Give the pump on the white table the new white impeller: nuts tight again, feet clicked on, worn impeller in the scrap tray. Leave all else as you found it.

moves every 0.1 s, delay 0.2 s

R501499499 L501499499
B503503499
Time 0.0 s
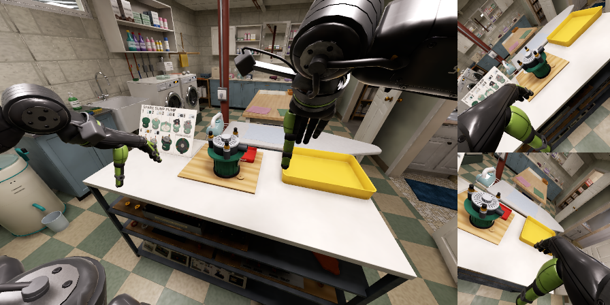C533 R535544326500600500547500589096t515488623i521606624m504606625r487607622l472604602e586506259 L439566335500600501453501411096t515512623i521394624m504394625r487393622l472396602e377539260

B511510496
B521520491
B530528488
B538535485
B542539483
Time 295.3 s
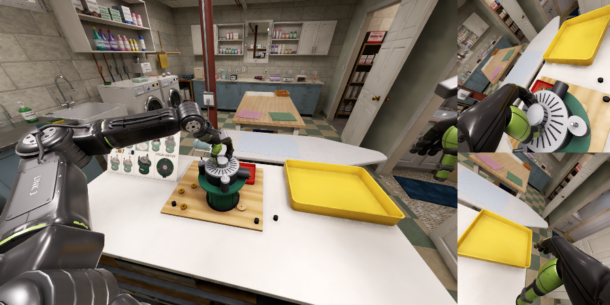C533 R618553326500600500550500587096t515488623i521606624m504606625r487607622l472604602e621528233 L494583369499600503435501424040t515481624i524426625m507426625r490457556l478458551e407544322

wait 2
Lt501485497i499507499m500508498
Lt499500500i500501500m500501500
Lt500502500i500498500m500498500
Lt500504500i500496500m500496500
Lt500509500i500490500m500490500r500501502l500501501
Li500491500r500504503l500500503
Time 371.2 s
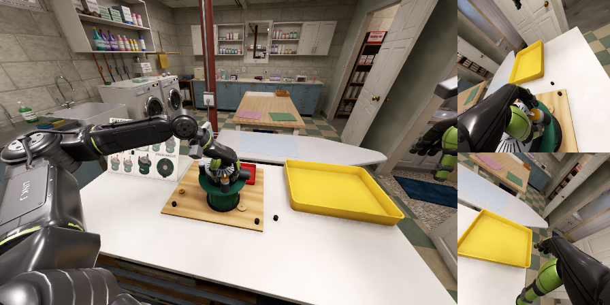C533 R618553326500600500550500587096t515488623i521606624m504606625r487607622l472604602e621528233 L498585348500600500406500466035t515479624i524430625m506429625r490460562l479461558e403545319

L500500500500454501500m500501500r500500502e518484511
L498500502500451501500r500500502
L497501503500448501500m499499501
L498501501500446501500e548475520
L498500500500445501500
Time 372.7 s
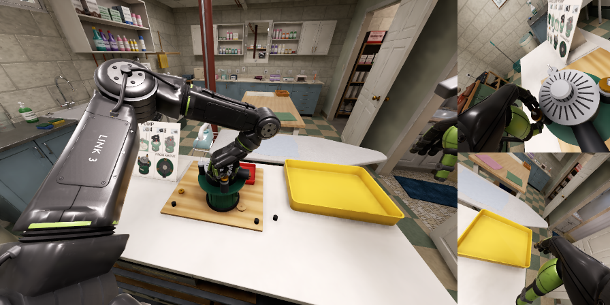C533 R618553325500600500550500587096t515488623i521606624m504606625r487607622l472604602e620528233 L497585348500600500600500503022t515473625i524436626m506436626r490460566l479461559e454515327

L499499499500525500500t502487495i499506497m500507496r500500498l500500498
L499499499500542499500t502480492i498511496m499510495r500500497
L499499499499552499500t501478492i498511496m499511495l501500497e477493494
L500499500500555500500t498479493r500500497
L501500501500556500500t495479493m500503499r500500497l501499498
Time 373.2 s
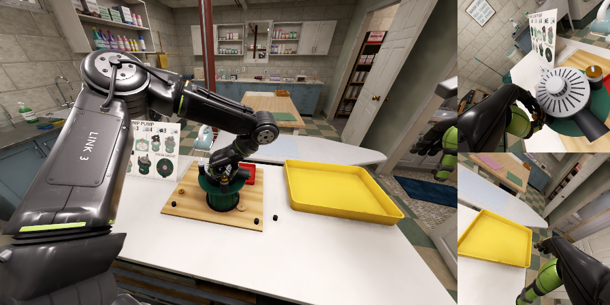C533 R618553325500600500550500587096t515488623i521606624m504606625r487607622l472604602e621528233 L497585348500600500593500465016t519471624i523437625m506441624r490460564l479461557e452511325

L500501500499555499500i498513496l500500498e451517502
L500501499499555499500m501505498r500500497l500500498
L500502498499554499500
L501502497499554499500r500499497l500499498e444539495
L501502496499553499500
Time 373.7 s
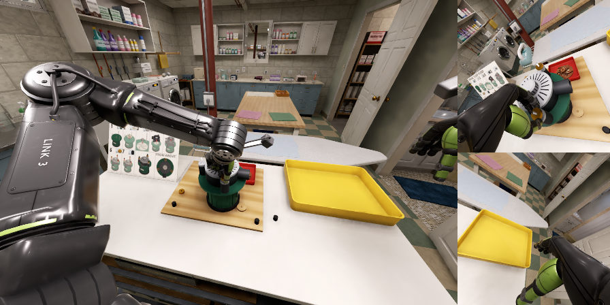C533 R618553326500600500550500587096t515488623i521606624m504606625r487607622l472604602e621528233 L498585348500600500516500401016t516470624i524437625m506440624r491460560l479460554e430515323

L501502496499550499500
L501502496499546500500t501481494r499499498l500499498
L501501496499544500500
L501501497498542499500
L501501497498541499500t504481493m500509497r500498499
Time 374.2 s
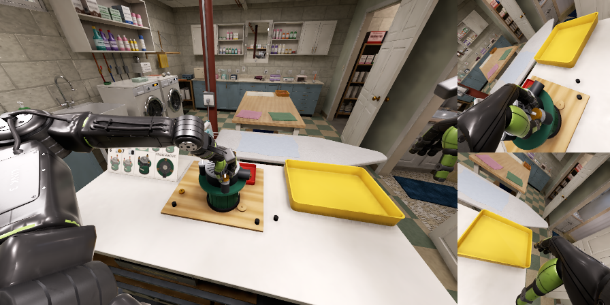C533 R618553326500600500550500587096t515488623i521606624m504606625r487607622l472604602e621528233 L498585348499600501430500428016t513469624i524437625m506439624r490458557l478459551e406534318

L500501497499541500500e502518507
L500501497499543500500e510523514
L500501497498545500500
L500501497498548500500t505479493m500507498
L500501497499550500500t503483495i499509497m500505498
